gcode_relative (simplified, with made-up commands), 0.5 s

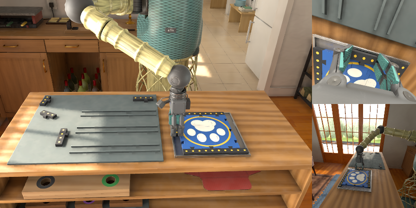R 764 27 38, 0 1 -100, -100 -8 -1, 69. Base. Camera 1681 -41 725, -85 -2 -53, -3 100 2

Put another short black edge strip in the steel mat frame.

G91 G1 X0.6 Y0.4 Z1.8 A0.0 B0.4 C0.2 S81.5
